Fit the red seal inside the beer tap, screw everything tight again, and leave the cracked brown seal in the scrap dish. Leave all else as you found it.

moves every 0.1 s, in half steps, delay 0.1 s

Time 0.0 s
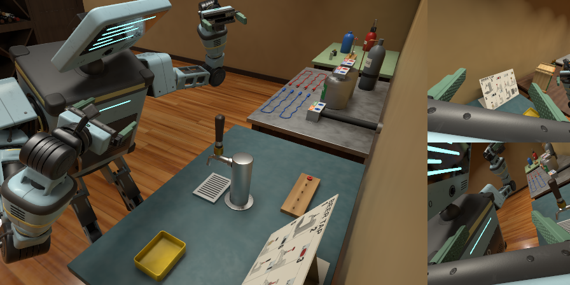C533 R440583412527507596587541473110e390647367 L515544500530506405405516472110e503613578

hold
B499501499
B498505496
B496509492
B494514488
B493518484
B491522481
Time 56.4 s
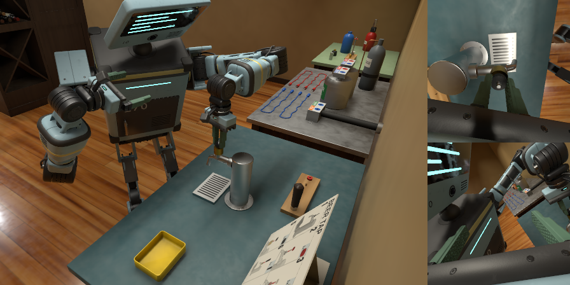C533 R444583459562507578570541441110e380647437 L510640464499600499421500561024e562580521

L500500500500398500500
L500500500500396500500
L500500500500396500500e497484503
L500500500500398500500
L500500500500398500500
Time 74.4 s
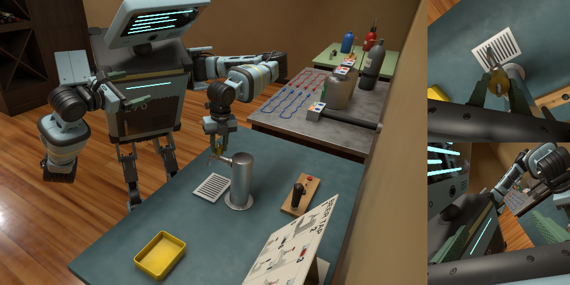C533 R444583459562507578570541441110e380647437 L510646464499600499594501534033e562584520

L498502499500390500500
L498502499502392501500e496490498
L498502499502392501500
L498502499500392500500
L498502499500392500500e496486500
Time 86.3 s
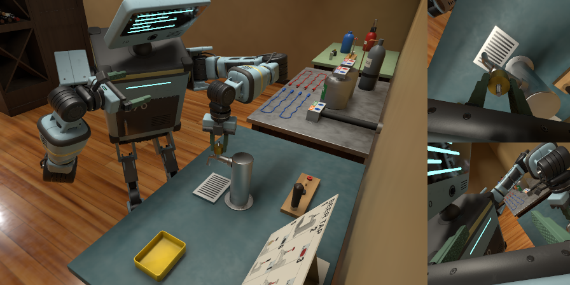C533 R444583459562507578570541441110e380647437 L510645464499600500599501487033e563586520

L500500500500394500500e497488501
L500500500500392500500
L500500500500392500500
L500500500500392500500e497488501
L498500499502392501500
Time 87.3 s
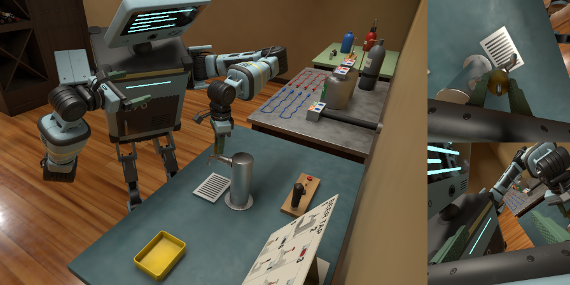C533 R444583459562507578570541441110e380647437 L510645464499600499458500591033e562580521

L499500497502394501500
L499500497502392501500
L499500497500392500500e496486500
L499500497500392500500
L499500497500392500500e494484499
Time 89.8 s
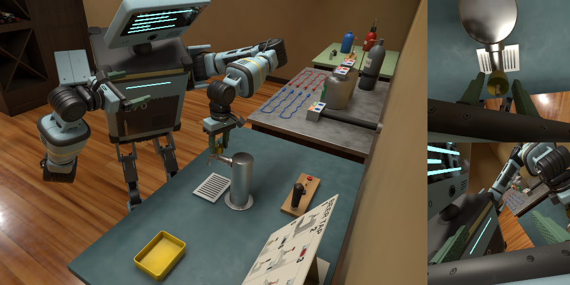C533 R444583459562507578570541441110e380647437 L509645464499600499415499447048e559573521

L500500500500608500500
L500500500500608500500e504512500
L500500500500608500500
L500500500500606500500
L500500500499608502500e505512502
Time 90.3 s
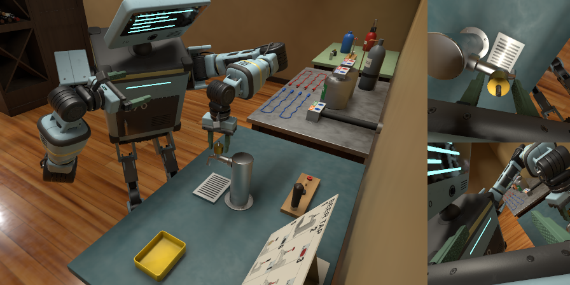C533 R444583459562507578570541441110e380647437 L509645464499600500411499545048e560577521

L500500500499608502500
L500500500500608500500
L500500500500608500500e503510499
L500500500500608500500
L500500500500606500500
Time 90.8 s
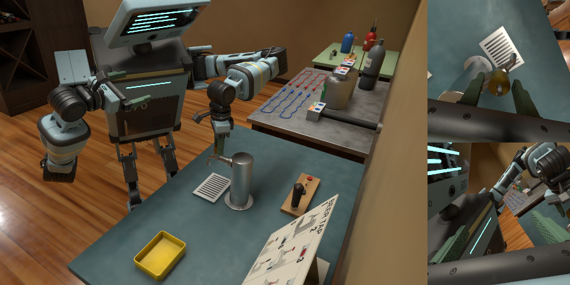C533 R444583459562507578570541441110e380647437 L510645464499600500492500600048e562580521

L500502500500606500500e504508502
L500500500499608502500
L500500500500608500500
L500500500498608499500e499504497
L500500500500608500500
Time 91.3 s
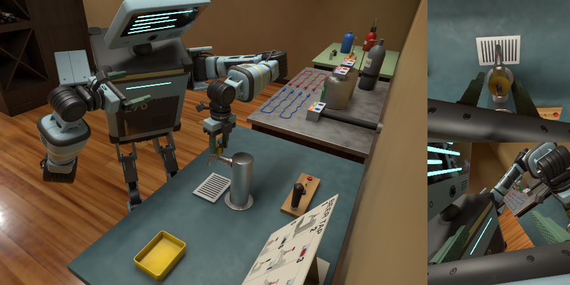C533 R444583459562507578570541441110e380647437 L510645464499600500581501559048e562584520

L500500500500608500500
L500502500500600500472
L500500500500564500500e500500500
L500500500500524500500
L500498500
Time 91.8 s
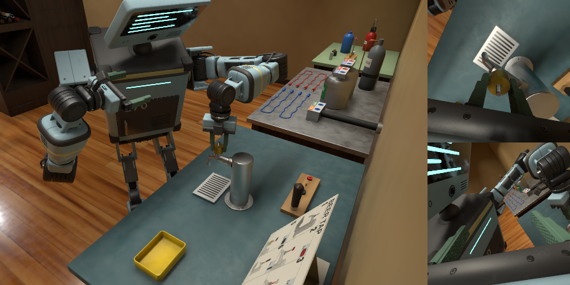C533 R444583459562507578570541441110e380647437 L510645464499600500598501482033e563585520

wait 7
L500496500
hold
hold
L500496500500456500500
L500496500500414500500
L500496500500400500500e497488501
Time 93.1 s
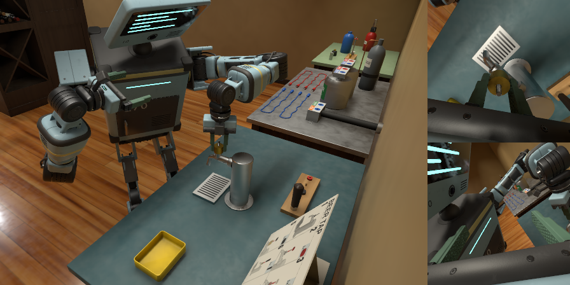C533 R444583459562507578570541441110e380647437 L510645464499600500600501505033e563585520

L500496500500398500500
L498496499500398500500
L498496499500396500500e497486501
L498496499500396500500
L498496499502396501500
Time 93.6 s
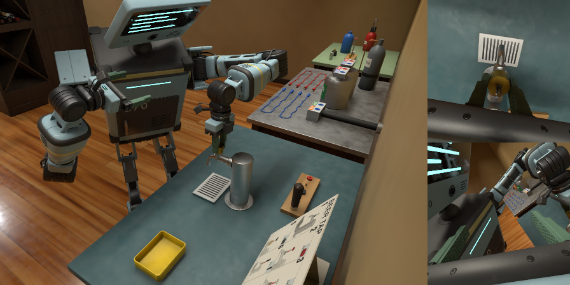C533 R444583459562507578570541441110e380647437 L510645464499600499544501590033e562582521

L498496499502398501500e497488501
L498496499500398500500
L498496499500396500500
L499496497502398501500e495486498
L499496497502398501500
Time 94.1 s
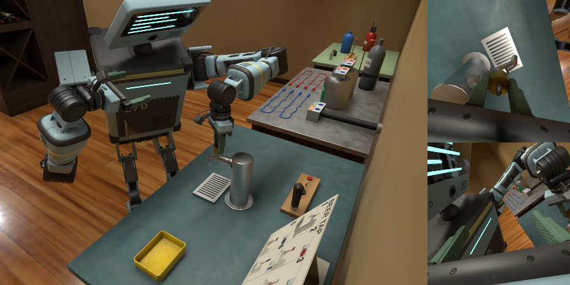C533 R444583459562507578570541441110e380647437 L510645464499600499459500591033e562580521

L499496497500396500500
L499496497500398500500e494484499
L499496497502398501500
L499496497502396501500
L499496497500396500500e494482499
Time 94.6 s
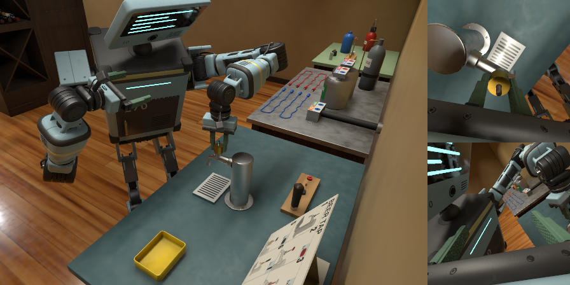C533 R444583459562507578570541441110e380647437 L510645464499600500402499517033e561576521

L499496497500396500500
L500496496500398500500
L500496496500398500500e493480501
L502496496500398500500
L502496496500396500500
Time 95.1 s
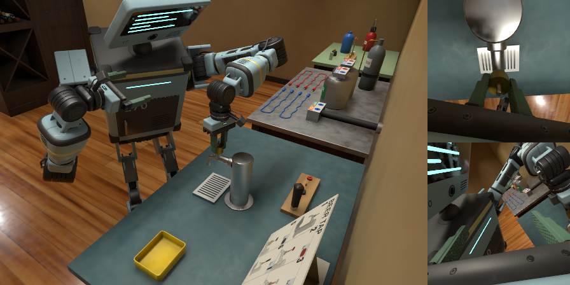C533 R444583459562507578570541441110e380647437 L509645464499600499430499428033e559572521

L501496498500396500500
L501500498500398500500e489478500
L501500498502404501500
L501494498500440500500
L500490500501480498500
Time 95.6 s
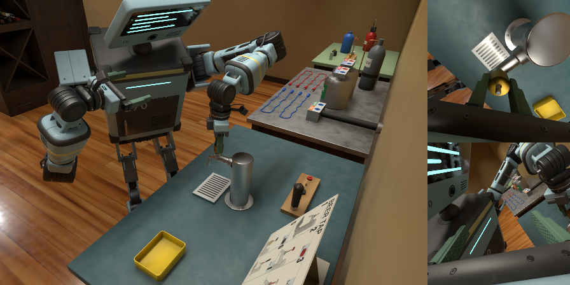C533 R444583459562507578570541441110e380647437 L509644464498600499517500401033e557567522

L500492500
hold
hold
L500484500
L500464500
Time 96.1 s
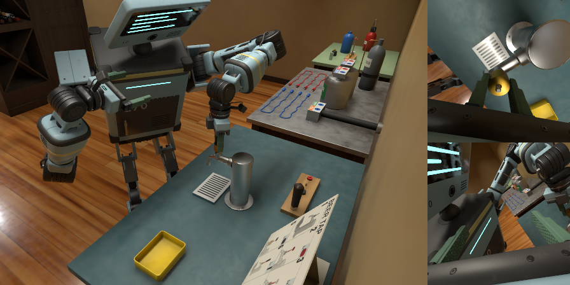C533 R444583459562507578570541441110e380647437 L509643464499600500518500402033e557566522

L500448500
L506444501500502500500
L530460502500514500500e518512523
L559484504500530500500e532534532
L587504506502542501500
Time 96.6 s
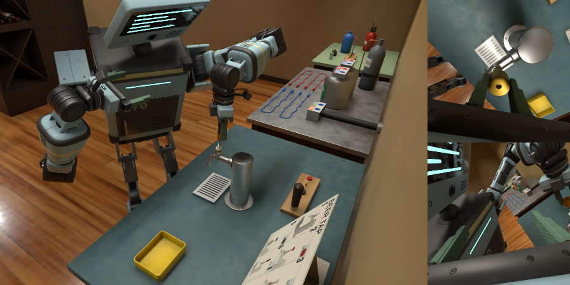C533 R444583459562507578570540441110e380647437 L514631464499600499511500401033e558565526

L607514506500550500500
L612522508500554500500
L612526508500556500500
L611530506500556500500e519530537
L611534506498556499500
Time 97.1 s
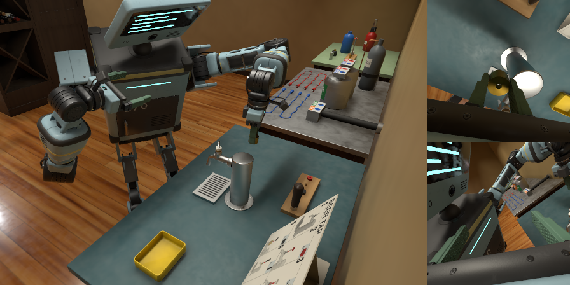C533 R444583459562507578570541441110e380647437 L543636466498600500463500407033e567576538

L609538507498556499500
L609542507498556499500
L607548506500556500500
L603552504500556500500
L599560504498556499500e503524493
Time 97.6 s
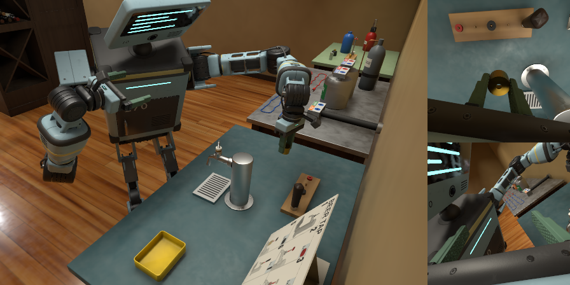C533 R444583459562507578570541441110e380647437 L574648468498600501421499438033e571585544

L592566504498556499500
L584576502498556499500
L572584501498554499500
L550582500498548499500
L528570497498536499500
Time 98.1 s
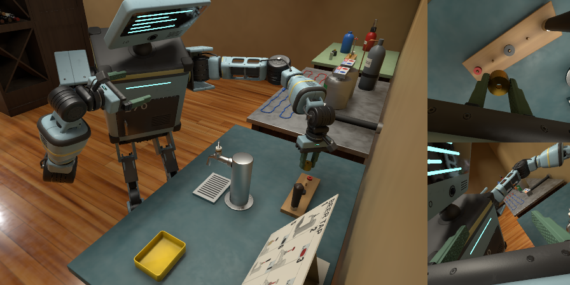C533 R444583459562507578570541441110e380647437 L597669469499600501401499485033e571594540

L512552497498520499500
L503532497498508499500
L500516500
hold
hold
